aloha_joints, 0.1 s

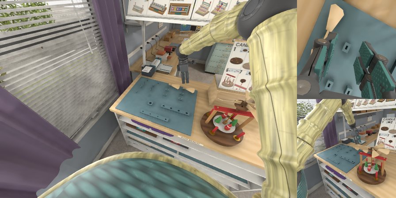R joints 125 -11 22 71 -34 -65 121, 878 18 165, 4 -32 -95, -99 -14 1, 40. Torso joints 670. Camera 124 31 660, 64 26 -72, 38 -93 0
[2.189, -0.189, 0.392, 1.234, -0.591, -1.130, 2.120, 0.36, 0.670]

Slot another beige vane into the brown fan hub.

[2.074, -0.267, 0.309, 1.053, -0.583, -1.225, 2.186, 0.36, 0.670]
